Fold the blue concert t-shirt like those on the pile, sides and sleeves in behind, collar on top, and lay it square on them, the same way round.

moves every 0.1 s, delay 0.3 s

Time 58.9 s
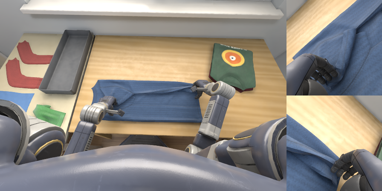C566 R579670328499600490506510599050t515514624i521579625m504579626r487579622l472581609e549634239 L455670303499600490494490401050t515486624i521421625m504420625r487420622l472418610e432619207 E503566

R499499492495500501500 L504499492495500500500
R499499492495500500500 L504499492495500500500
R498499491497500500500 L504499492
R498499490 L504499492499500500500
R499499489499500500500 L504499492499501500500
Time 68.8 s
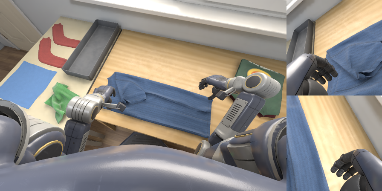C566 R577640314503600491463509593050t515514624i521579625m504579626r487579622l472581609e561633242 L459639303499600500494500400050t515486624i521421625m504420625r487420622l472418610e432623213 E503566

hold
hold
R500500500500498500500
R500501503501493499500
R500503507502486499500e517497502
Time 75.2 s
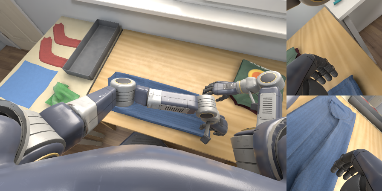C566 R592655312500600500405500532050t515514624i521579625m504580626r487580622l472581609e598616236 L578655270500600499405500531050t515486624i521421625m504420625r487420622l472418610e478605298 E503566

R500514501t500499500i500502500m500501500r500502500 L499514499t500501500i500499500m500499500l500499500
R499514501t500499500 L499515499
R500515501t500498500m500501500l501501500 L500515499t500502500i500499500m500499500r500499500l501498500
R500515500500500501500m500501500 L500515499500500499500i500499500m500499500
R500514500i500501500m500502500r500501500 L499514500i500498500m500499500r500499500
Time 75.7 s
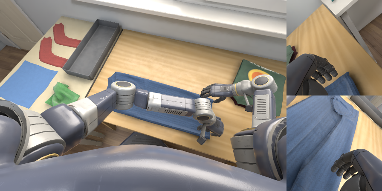C566 R592662313500600500405499531053t515513624i521581625m504581626r487581622l472584609e597617236 L578662270501600500405500531053t515487624i521419625m504419625r487418622l472417610e478607296 E503566

R500513501 L499513500i500499500m500499500
R500512500t500499500r500501500l500501500 L500512499i500499500m500499500r500499500
R499510500501500500500 L499511499
R499508500 L499508499
L499505499
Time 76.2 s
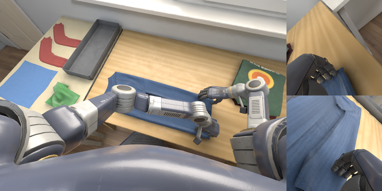C566 R593671314499600500405499531056t515511624i521582625m504583626r487583622l473585609e595619237 L578670270501600500405501531056t515489624i521418625m504418625r487418622l473415610e477610293 E503566

hold
R500504500i499501500 Lt501500500
Rt500501500i499500500r500497500l500497500 Lt501499500i500501500r500503500l500503500
Rt500507500i500497500m500498500r500494500l500493500 Lt501493500i500503500m500501500r500506500l500506500
Rt500513499i500493500m500496500 Lt501487499i500506500m500503500
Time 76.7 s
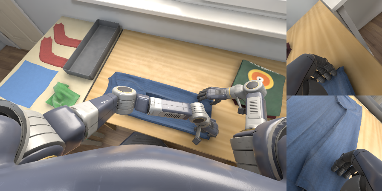C566 R593673314499600501405499531057t515510624i521582625m504582625r487583622l473586609e595619238 L579673270502600500405502531056t514489624i521418625m504418625r487417622l473415610e479611293 E503566

Rt500518498i500491499m500495499 Lt501484499i500507500m500504500
Rt501520497i500490499m500494499r500497500l500498500 Lt501483498i499509499m500505500r500503500l500503500
Rt501516497i500491499m500494499r500495500l500496500 Lt501485498i499509499m500506500r500504500l500504500
Rt501508499m500494500r500494500l500494500 Lt501491499m500506500r500506500l500506500
Rt500500501i500496500r500494500l500494500 Lt500498500r500506500l500506500
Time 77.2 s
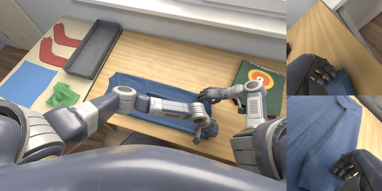C566 R593673315499600501405499531041t515521623i521576625m504579625r487577622l473579609e595619238 L579673270502600500405502531043t515479624i521422625m504421625r487423622l473421610e479611293 E503566

Rt499497502r500495500l500495500 Lt500501500m500503500r500505500
Rt499495502i500500501m500499501r500498500l500499500 Lt500503501i501501501r500501500l500501500
Rt499493502r500501500l500501500 Lt500506502i501497501m500499501r500498500l500498500
Rt499491502i500502501r500503500l500503500 Lt500509502i501499501m500501501l500497500
Rt499493502i500500501m500498501r500501500l500501500 Lt500505501i500501501m500503501r500500499l500500499
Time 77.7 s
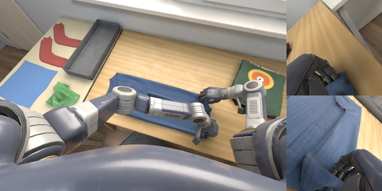C566 R593673315498600501405498531025t516531622i521570625m504572624r487569622l472571609e595619238 L579673270502600500405502531028t515471623i520429625m504427624r487430622l473428610e478611293 E503566

Rt500499501i500499500m500499500r500496500l500496500 Lt500498500i500501500m501500500r500504500l500504500
Rt500505499i500496499r500495500l500495500 Lt501490498i500505499m500501499
Rt500505499m500498499r500495500l500495500 Lt501485497i500507498m500502499r500504500l500503500
Rt500505499i500496499 Lt501486497m500503500
Rt501509498i500494499m500497500 Lt502483494i500509498m500505499l500501500
Rt502516495i500490498m500496499 Lt502483494i500510498m500506499r500502500l500502500
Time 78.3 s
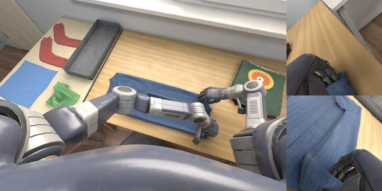C566 R593673315498600501405498531026t516529623i521569625m504571625r487568622l472570609e595619238 L579673270502600500405502531028t515473624i521430625m504428625r487432622l473430609e478611293 E503566

Rt503525490i499485496m500493498r500499500l500499500 Lt502484494i499510498m500506499r500502500
Rt503523489i499485495m500492498r500498500l500498500 Lt502484493i499512497m500506499r500503500l500503500
Rt502519491m500493499r500497500l500497500 Lt502482492i499513496m500506499r500503500l500503500
Rt502520490i500485495m500493498r500497500 Lt502479490i500515495m500507498r500503500l500503500
Rt503522489i500483494m500493498r500497500l500497500 Lt503478489i500516495m500507498l500503500
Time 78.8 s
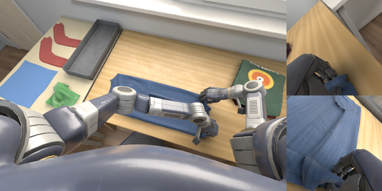C566 R593673314498600501405498531007t517543620i521563624m504566623r487565622l472567609e595619238 L579673270502600500405502531007t516458620i521437624m504434623r487435622l473432609e478611292 E503566

Ri500482494m500493498r500497500 Lt503477488i499518494m501507498r500503500
Rt503523488m501492498l500498500 Lt503476487i499519494m501508498l500502500
Rt503524487i499481493r500497500l500498500 Lt503475486r500503500
Ri499480493m501492497 Li500519493l500501500
Rm500492497 Lt503474486i499520493m500508498l500502500
Rr500498499l500499500 Lm500508497r500502500
Rt503525487m500492497 Lt503473485
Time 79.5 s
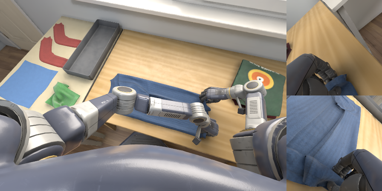C566 R593673314498600501405498531003t517544620i520563624m504562624r487561622l472562609e595619238 L579673270502600500405502531004t517457621i521437625m505438624r487439622l472438609e478611293 E503566

Rr500498499 L497504500i499521492m500509497r500503499l500501500
Ri500479492m500492497r500498500l501499500
Rt503526486m500491497r500497500
Lt503472485l500501500
Rl500499500 Li497521492
Ri498478492 Lr501502500
Rm501491496
Rl500499500 Lt503472484r501503500
Rt502527485r501497499 Lm501509496
R500501498e503498499 L498503500
R499494498 L497495500500500500500r500502499
R499485499499500499500m500490496 L497487500
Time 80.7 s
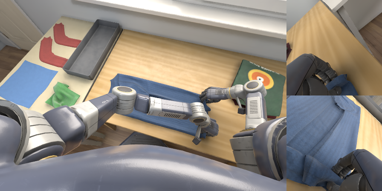C566 R593673315498600502405498531003t518544621i522562625m504561624r487559623l473559609e595619238 L579672270502600500405502531003t517457621i521437625m504439624r488441622l472441609e478611293 E503566

R498479500499500498500 L497480500500500499500i499522491e497495508
R496477500i498477491 L496477499t503471484e496494509
R494477500500500498500t502528485r500497499 L494477500500500499500e495495508
R493476500l500499500 L493477501499500499500l500501500
R492475501500500499500 L491475502499500499500
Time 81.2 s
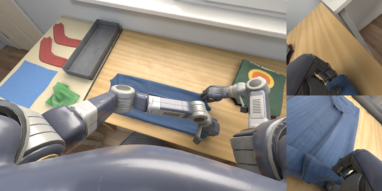C566 R592667314499600500405499531003t518544621i522563626m504561624r488558622l473558609e596618237 L578667270503600500405503531003t517457621i521438625m505439624r488442622l472441609e476610294 E503566

R490474502499500499500t502529484m501490496r500497499 L490474502500500498500
R487473503499500498500l500499500 L488473503500500498500
R484473504e509493507 L485473504
R482473505500500498500i497476491 L482473505499500499500
R480473505i497476490 L480473505499500498500
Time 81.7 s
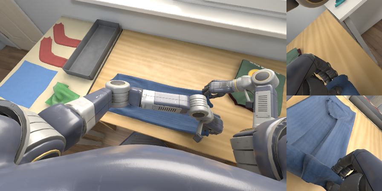C566 R589654315502600500405502531003t518544622i522563626m504561625r487558622l472557609e598616238 L574654271506600499405506531003t517457622i522437625m505439624r487442622l472442609e472609298 E503566

R477473506499500498500r500497499 L477473505e481497509
R475473507499500498500m500490496 L474473506499500498500e479496509
R471474508500500498500 L472474508
R469475509500500498500 L469476509499501499500
R466476509 L466477509500501498500
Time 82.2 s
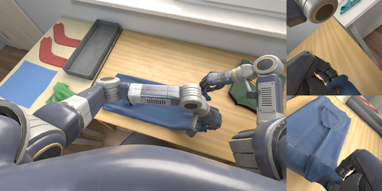C566 R579640318506600498405506531002t516544622i515563626m504560625r487557622l472557609e603613243 L565639274509600498405509531003t517457622i522437625m505439624r487442622l472442609e463608303 E503566

R464478510499500498500 L464479510500500498500
R462481511e503487533 L462481511499500498500
R460483512500501498500 L460483512
R459485512500501498500 L459485512499500499500
R457487512500500498500 L458488513499500498500e462503489
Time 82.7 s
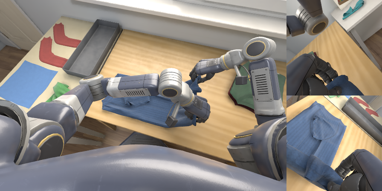C566 R562626324509600497405510530002t516544622i515563626m504560625r487556622l472557609e605608257 L548626279513599497406513531003t517456622i522437625m505439624r487442622l472442609e447609305 E503566

R456491512500500498500 L456491513499500498500
R455494513499500498500 L455494513499500499500
R455497513499500498500 L455497513499500499500
R456499512500500498500e479488534 L455500513499500498500
R457503512500500498500e477488531 L456504513
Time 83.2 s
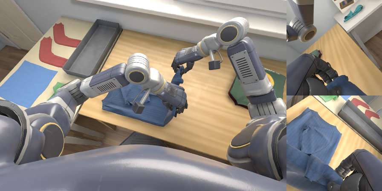C566 R537619332514599496406514530002t516544622i515563626m504560625r487556622l472557609e600600281 L523618288517598495407518531003t517456622i522437626m505439624r487442622l472442609e423613296 E503566

R457506512500500498500e474491528 L457507513500501499500
R459509512e472494524 L459510513499501498500
R461511512500500499500 L460512512499500498500
R463514511500500498500 L462514511499500499500
R464516510500501498500 L464517511499500499500e490502474
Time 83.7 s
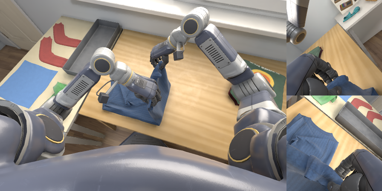C566 R516620339518598494406519530002t516544622i515562626m504560625r487556622l472557609e590595296 L502619295521598494407521531003t517456622i522437626m505439624r487442622l472442609e410617281 E503566

R467518510500501498500 L467519511499500499500
R470520509500500498500 L470520509500500499500
R473522508 L472522508500500499500i497523491
R475523507500500499500 L475523507499500499500m500510496
R478523506500500498500 L478524507499500498500
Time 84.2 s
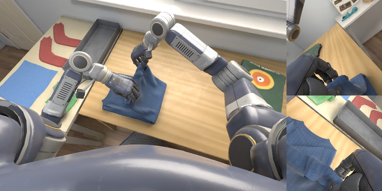C566 R496628345521597493407523530002t516544622i516562626m504560625r487556622l472557609e574593306 L482628301525597492408526530003t517456622i522437626m505439624r487442622l472442609e405620263 E503566

R480524505e479499504 L480525506
R483525505500500499500 L483525505500500499500r500502500
R486524504500500499500 L486525504500500499500
R489524502500500499500 L488524503500500499500e499500497
R491524502500500499500 L490523502499500499500r500502499e498499499
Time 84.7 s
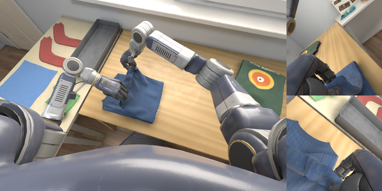C566 R482643350525596492408526529002t516544622i516562626m504560625r487556622l472557609e558593309 L467642306528595491409530530003t516456621i518437626m504439625r487442622l472442609e406622253 E503566

R493523502500501499500 L493523502
R494522501500500498500 L495522502500500499500
R496520500i504476491 L497521501
R498519500 L497520500500500499500
R500518500500501499500 L498518499
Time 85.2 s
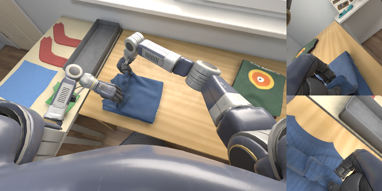C566 R476656352528596491409529530002t516544622i516562626m504559625r487556622l472557609e549596308 L462656308531595490410532530003t516456621i518437626m504439625r487442622l472442609e406622251 E503566

R500516499t504530483m501490496r501498500 L500515499
R500509499l500499500 L501509499500500500500
hold
Ri503476490
hold
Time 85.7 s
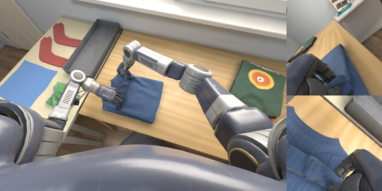C566 R475665352530595490410531530002t517544622i517562626m504559625r487556622l472557609e546598306 L460665309532594490411534530003t516456621i518437626m504439625r487443622l472442609e408623251 E503566

hold
hold
R502499499
hold
hold
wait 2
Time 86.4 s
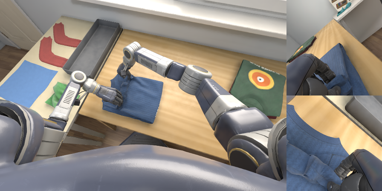C566 R475666352529595491410531530002t517544622i516562626m504559625r488555622l472556609e546598306 L460666309532594490411534530003t516456621i518437626m504439625r487443622l472442609e408623251 E503566

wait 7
R501499499501500501500t503527485i504477491m501491496 L502500499500500501500t504473485m500509496
R501499499501500502500t502524488i504479493m501492497 L502500500501500502500t504475487i502522492m500509497
R502500499501500503500t501517492i503482494m500494497r500500499l500501500 L501499499501500503500t502482492i503518494m500507498r500501500
R501500499501500504500t498501499i502493498m500499499r500505500l500506500 L501499499501500504500t501499500i503508498m500502500r500497500l500496500
R501499499501500504500t497490502i502499499m500503500r500507500l499508500 L501499499502499504500t499510502i502502499m500499500r500495499l500494500
R501498498501500504500t497488502i502500499m500503500r500507500l500507500 L501499499502499505500t498513502i500500499m500498500r501495499l500493500
R501499498502500504500t497485502i502505499m500507500r500507500l500508500 L501499499502500505500t498515502i500495500m500495500r500494500l500493500
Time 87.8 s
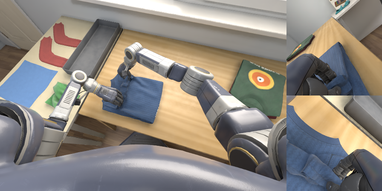C566 R475666352526596492409527530003t518543622i519562626m504559625r488555622l472556609e547599306 L460666309529595490410531530004t516457622i520437626m504439625r487442622l472442609e408623251 E503566

R501500499502500505500t497489501i501504500m500503500r500504500l501504500 L501500499502501505500t499511501i500496500m500496500r500496500l500496500
R501500499502500505500t499492500i500507500m500507500r500507500l500507500 L501499499502500505500t500508500i500493500m500493500r500493500l500494500
R501499499501500505500t500498500i499503500m500503500r500504500l500504500 L501499500502500505500t501501500i500497500m500497500r500496500l500497500
R501499498501500505500t501495500i499507500m500507500r500508500l500508500 L502499500502500505500t501504500i500493500m500493500r500493500l500492500
R501499499502500505500t501498500i500503500m500503500r500503500l500504500e508503498 L501500499501500506500t500502500i500496500m500496500r500496500l500496500e495497503
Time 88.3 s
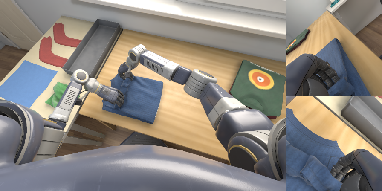C566 R475666352518598495407519531024t514526625i522565625m504565625r488565622l472567609e552602304 L460666309520598494407521531025t514474625i521435625m504435625r487435622l472433609e408623251 E503566

R501500499502500504500t500493500i500508500m500508500r500507500l500508500 L501500499501500506500t500507500i500492500m500492500r500493500l501492500
R502500499501500504500t500497500i500503500m500503500r500503500l500503500 L501500499502500505500t500503500i500497500m500498500r500497500l501498500
R501499498501500505500t500492500i500508500m500507500r500508500l500507500 L501499499502500504500t500508500i500493500m500493500r500493500l500493500
R501499498502500505500t500497500i500503500m500502500r500503500l500502500 L501499499502500505500t500503500i500498500m500498500r500497500l500497500
R501499499502500504500t500493500i500507500m500507500r500507500l500506500 L501499499502500505500t500507500i500493500m500493500r500493500l500493500
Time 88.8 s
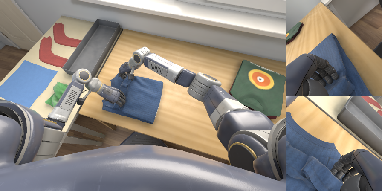C566 R474666352510599497405510531039t515520625i521574625m504574625r488574622l472577610e556604302 L460666309510599497406511531039t515480625i521426625m504425625r487425622l472423609e406622252 E503566

R501500499501500503500t500497500i500502500m500503500r500502500l500502500 L501499499501500504500t500503500i500498500m500497500r500497500l500497500
R501499499501500503500t500494500i500506500m500506500r500506500l501505500 L501500499501500503500t500506500i500494500m500494500r500494500l500496500
R500499499501500503500l501504500 L501500499501500503500l500497500
Ri500503500
R501500498
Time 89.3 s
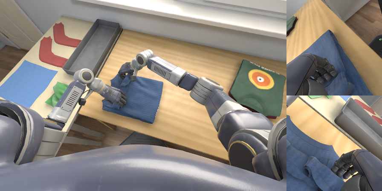C566 R474666352502600500405502531053t515513625i521581625m504581625r488581622l472583610e559607299 L460666310502600500405502532053t515487625i521419625m504419625r487418622l472416609e405622252 E503566

hold
hold
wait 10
R500500499501500502500 L501500499501500502500
R500500498501500505500 L501500500502500505500
R500500498502500506500 L501499500502500506500
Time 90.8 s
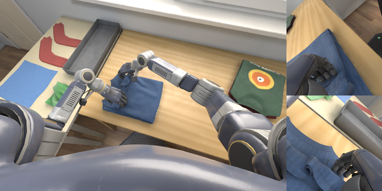C566 R474666352500600500405500531060t515510625i521584625m504584625r488585622l473587610e560608298 L460666310500600500405500532060t515490625i521416625m504416625r487415622l472413609e405621252 E503566

R500501498502500506500 L501499500502500506500
R499501497502500506500 L500500500502500506500
R499500498502500506500 L499500500502500505500
R496500500502500504500 L497500501502500504500
R493499501501500502500 L494499501501500503500
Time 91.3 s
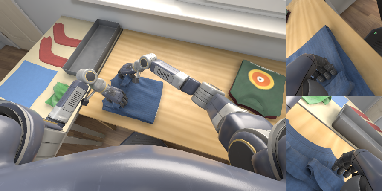C566 R473667352492600503405492531060t515510625i521584625m504584625r488585622l473587610e562611295 L460666310492600503405492531060t515490625i521416625m504416625r487415622l472413609e405621254 E503566

R491499501500500502500 L491499502
R492498502 L491499502500500501500
R492499502501500501500 L491499502500500502500
R492498502501500502500 L492499502501500502500
R492498502 L492499502
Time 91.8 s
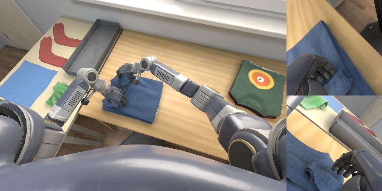C566 R470667352485599505406485531060t515510625i521584625m504584625r488585622l473587610e561613294 L457666311486599506406485531060t515490625i521416625m504415625r487415622l472413609e403620255 E503566

R492498502501500502500 L492498502501500501500
R492498502 L492499502500500502500
R492499501 L492499502500500502500
R492498502500500502500 L492499502501500502500
R492498502 L491499502
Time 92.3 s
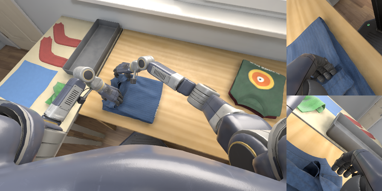C566 R465666354482598506407481530060t515509625i521584625m504584625r488585622l473587610e556612295 L451666313483598506407482531060t515490625i521415625m504415625r487415622l472413609e401618255 E503566

R492499502501500501500 L491499501
R491499501 L491499501
R491499501 L492499502
R491499502 L492499503
R491499502 L491500502
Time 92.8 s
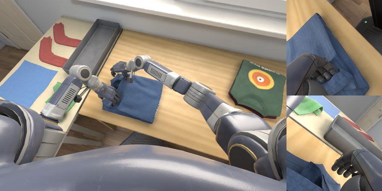C566 R460666356481598506407480530060t515509625i521584625m504584625r488585622l473587610e553611296 L447666315481598507407480531060t515490625i521415625m504415625r487415622l472413609e400617255 E503566

R491499502 L491500502
R492499502 L491499502
R492499502 L492499502
R491499502 L492499502
R492499502 L491499502
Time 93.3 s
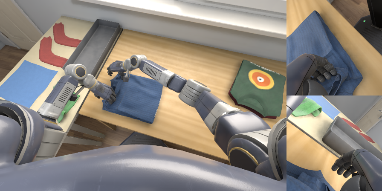C566 R454666357481598507407479530060t515509625i521584625m504584625r488585622l473587610e546608299 L441666316481598507407480531060t515490625i521415625m504415625r487415622l472413609e398616255 E503566

R492499502 L491500502
R492498501 L492499502
R494493501500500500500 L494494501
R498488500500500499500e499491507 L497488500500500499500
R501483499500500498500 L499483500
